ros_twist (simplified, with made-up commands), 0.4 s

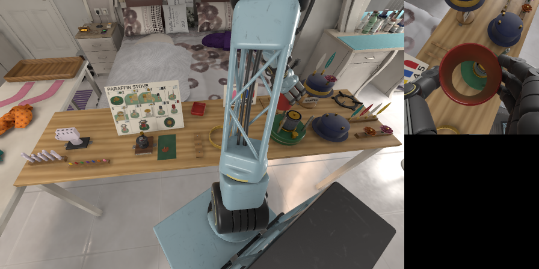R 340 -606 306, -6 -62 -78, -100 7 2, 101, tips 0 -65 176, 30 54 178, 0 59 178, -30 54 178. Base. Camera 1 160 871, 50 -35 -79, -57 -82 0

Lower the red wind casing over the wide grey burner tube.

twist: {linear: {x: -0.137, y: -0.112, z: -0.056}, angular: {x: -0.02, y: -0.01, z: -0.25}}
gripper: {position: 0.086}
thumb: {thumb_x: 0.000, thumb_y: 0.000, thumb_z: 0.000}
index: {index_x: 0.000, index_y: 0.000, index_z: 0.000}
middle: {middle_x: 0.000, middle_y: 0.000, middle_z: 0.000}
ring: {ring_x: 0.000, ring_y: 0.000, ring_z: 0.000}
cmd_vel: {linear: {x: 0.000, y: 0.000}, angular: {z: 0.000}}
